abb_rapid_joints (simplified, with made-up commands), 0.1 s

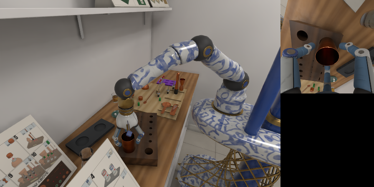R joints -59 50 -4 67 3 63 40, 381 491 114, 1 0 -100, 97 26 0, 73, tips 0 -45 146, 38 22 147, -38 23 147. Torso joints 532. Base. Camera 58 852 616, 50 -71 -49, -82 -57 -1
MoveAbsJ [-59.0,50.1,-3.8,67.0,3.0,62.8,40.3], v10, fine, tool0;
g_MoveTo 73.0;
Set_thumb [0.0,-44.8,146.4];
Set_index [38.4,22.4,146.9];
Set_middle [-38.2,22.5,146.8];
Set_torso [532.3];
Set_base [0.0,0.0,0.0];

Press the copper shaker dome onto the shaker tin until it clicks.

g_MoveTo 73.8;
Set_thumb [0.0,-45.1,146.4];
Set_index [38.9,22.6,146.9];
Set_middle [-38.5,22.9,146.9];
Set_base [0.1,-0.1,0.0];
